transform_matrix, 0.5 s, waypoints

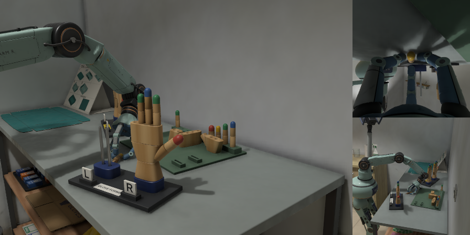R 480 42 21, -56 -46 -69, 28 -89 36, 28, tips 0 -21 146, 19 12 147, -19 11 147. Base. Camera 24 -882 372, 59 78 -22, 79 -61 -3
matrix: 0.779 0.277 -0.563 0.480 -0.015 -0.889 -0.458 0.042 -0.627 0.365 -0.688 0.021; gripper: 0.028; thumb: 0.000 -0.021 0.146; index: 0.019 0.012 0.147; middle: -0.019 0.011 0.147
base: 0.000 0.000 0.000

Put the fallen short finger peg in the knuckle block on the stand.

matrix: 0.783 0.275 -0.558 0.480 -0.011 -0.891 -0.454 0.042 -0.622 0.361 -0.694 0.020; gripper: 0.018; thumb: 0.000 -0.016 0.145; index: 0.013 0.008 0.145; middle: -0.013 0.007 0.145
